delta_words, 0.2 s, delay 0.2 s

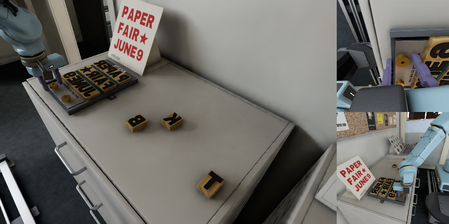R -393 402 561, 1 100 0, 57 0 82, 38. Base. Camera 434, 2 67 74, 100 -2 0

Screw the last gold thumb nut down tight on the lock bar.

R right 16 near 2 ccw 53 B500500500
